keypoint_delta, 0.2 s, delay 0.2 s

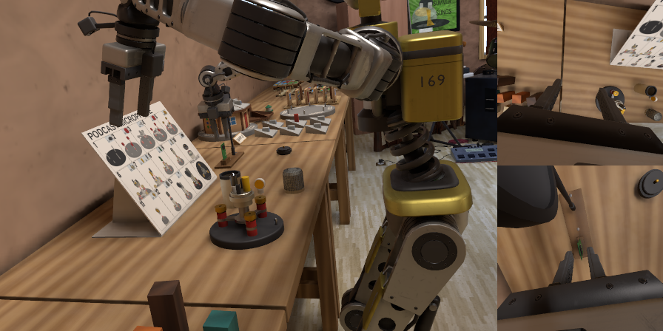R -137 325 1539, 5 98 19, 97 0 -25, 26. L -221 109 787, -31 94 13, 39 0 92, 67. Base. Camera 1256, -4 28 96, 99 13 0

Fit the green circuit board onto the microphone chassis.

R499518500500499500500499500 L500500500 B500500500
